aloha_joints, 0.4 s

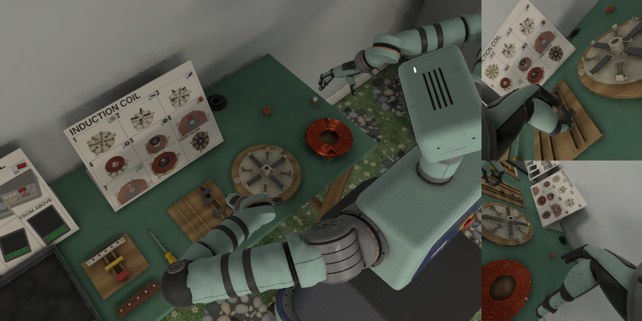R joints 67 90 -70 129 -123 48 -161, 433 -238 967, 0 0 -100, 82 57 0, 81, tips 13 -10 103, 20 89 104, 5 90 105. L joints 50 69 -82 133 38 -85 121, 374 216 816, 0 0 -100, -100 -3 0, 5, tips 13 -27 104, 13 -51 105, 6 -37 58. Torso joints 258. Base. Camera -51 561 1960, 41 -35 -84, -65 -76 0
[0.869, 1.200, -1.423, 2.326, 0.669, -1.476, 2.105, 0.06, 0.013, -0.027, 0.104, 0.013, -0.051, 0.105, 0.006, -0.037, 0.058, 1.165, 1.562, -1.216, 2.246, -2.155, 0.845, -2.816, 1.00, 0.013, -0.010, 0.103, 0.020, 0.089, 0.104, 0.005, 0.090, 0.105, 0.258, 0.000, 0.000, 0.000]

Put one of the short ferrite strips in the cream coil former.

[0.968, 0.803, -1.333, 2.134, 1.034, -2.010, 2.499, 0.00, 0.013, -0.029, 0.103, 0.013, -0.049, 0.104, 0.006, -0.036, 0.058, 1.165, 1.564, -1.216, 2.248, -2.156, 0.844, -2.814, 1.00, 0.013, -0.010, 0.103, 0.020, 0.089, 0.104, 0.005, 0.090, 0.105, 0.258, 0.000, 0.000, 0.000]
